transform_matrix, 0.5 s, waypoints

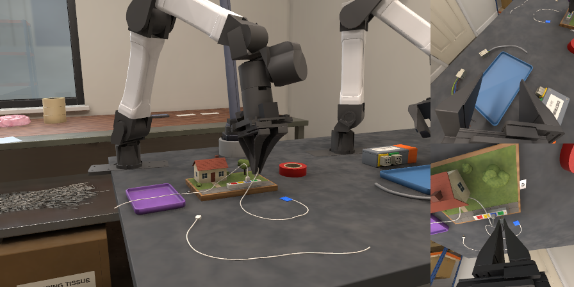R 330 -42 48, 28 4 -96, -14 99 0, 7. L 322 365 116, 60 -53 -60, -78 -55 -29, 75. Camera 976 -240 234, -96 18 -20, 18 98 -2
right matrix: -0.950 -0.144 0.277 0.330 -0.138 0.990 0.042 -0.042 -0.280 0.002 -0.960 0.048; gripper: 0.007
left matrix: 0.183 -0.782 0.596 0.322 -0.641 -0.554 -0.531 0.365 0.745 -0.285 -0.603 0.116; gripper: 0.075

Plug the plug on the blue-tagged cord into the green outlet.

right matrix: -0.919 -0.150 0.364 0.326 -0.142 0.989 0.049 -0.041 -0.368 -0.007 -0.930 0.045; gripper: 0.002
